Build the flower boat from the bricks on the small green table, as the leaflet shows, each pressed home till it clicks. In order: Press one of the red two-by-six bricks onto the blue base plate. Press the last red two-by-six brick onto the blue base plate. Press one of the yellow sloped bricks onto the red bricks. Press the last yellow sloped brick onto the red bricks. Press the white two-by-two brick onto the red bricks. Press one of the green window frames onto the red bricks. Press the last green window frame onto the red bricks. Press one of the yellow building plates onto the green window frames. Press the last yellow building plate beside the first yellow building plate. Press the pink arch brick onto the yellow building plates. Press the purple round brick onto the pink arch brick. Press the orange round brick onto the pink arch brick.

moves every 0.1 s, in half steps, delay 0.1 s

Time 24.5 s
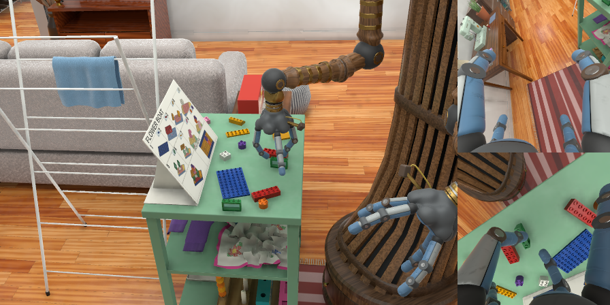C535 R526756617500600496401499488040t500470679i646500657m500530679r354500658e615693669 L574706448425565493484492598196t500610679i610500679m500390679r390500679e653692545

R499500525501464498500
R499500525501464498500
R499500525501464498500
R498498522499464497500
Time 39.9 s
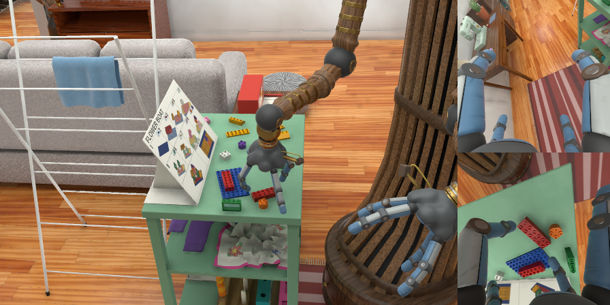C535 R515761581494599515406500467104t500438679i644500660m500562679r357500660e585688646 L574706448425565493484493598196t500610679i610500679m500390679r390500679e653692545

hold
hold
R503524499
R506544501
R504546500
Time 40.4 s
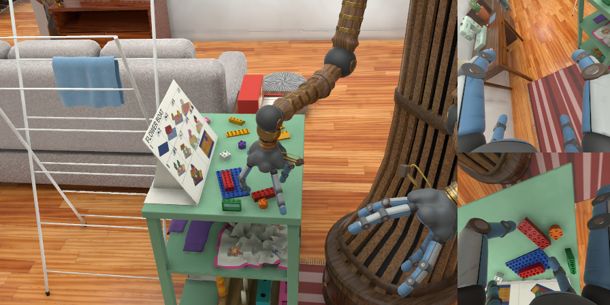C535 R515763581494599515406500467104t500438679i644500660m500562679r357500660e585688647 L574706448425565493484492598196t500610679i610500679m500390679r390500679e653692545

R499538497
R498522496
R499508497500500500500
hold
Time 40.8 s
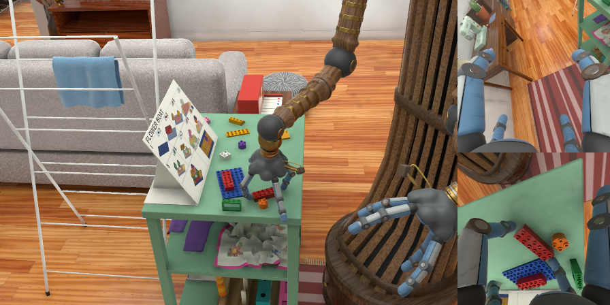C535 R516770581494599516406500467104t500438679i644500660m500562679r357500660e585688646 L574706448425565493484493598196t500610679i610500679m500390679r390500679e653692545

Rt500505500i502500498m500495500r497500497
hold
Rt500505500m500495500
Rt500505500i503500497m500495500r497500497
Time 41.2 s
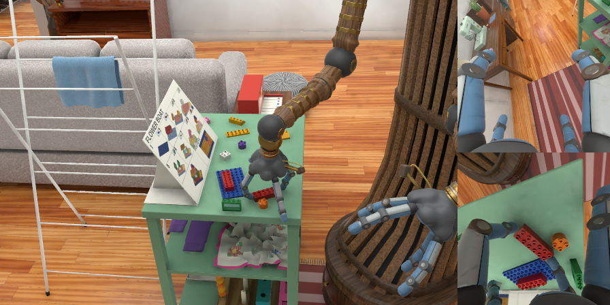C535 R516770581494599516406500467097t500442679i643500661m500559679r357500660e585688647 L574706448425565493484493598196t500610679i610500679m500390679r390500679e653692545

Rt500505500m500495500
Rt500501500m500499500
Rt500503499i503500498m500494499r498500498
Rt500507498i499500501m500489497r501500501
Rt500509497i494500505m500486496r505500504
